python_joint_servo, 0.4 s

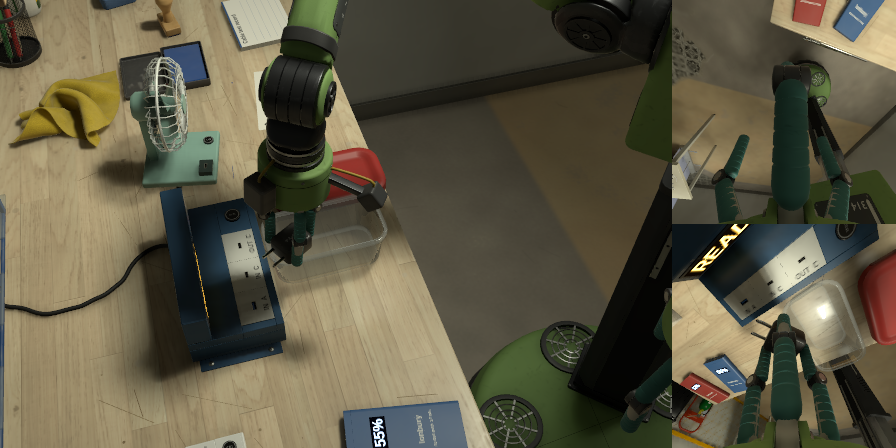R joints -18 129 -11 109 -64 49 -120, 401 -447 1018, 7 -6 -100, -71 -70 -1, 42. L joints 110 12 -89 79 -72 98 -111, 477 -1 1160, 0 0 -100, 0 -100 0, 102. Torso joints 779. Camera 887 -85 1761, -55 -34 -76, -50 87 -2
right.servo_j([-0.308, 2.244, -0.185, 1.908, -1.114, 0.859, -2.098])
right.gripper.move(0.042)
left.servo_j([1.916, 0.201, -1.552, 1.378, -1.251, 1.718, -1.937])
left.gripper.move(0.102)
torso.move(0.779)

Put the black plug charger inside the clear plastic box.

right.servo_j([-0.069, 2.289, -0.477, 2.121, -1.178, 0.770, -1.999])
right.gripper.move(0.033)
left.servo_j([1.916, 0.200, -1.553, 1.375, -1.253, 1.718, -1.939])
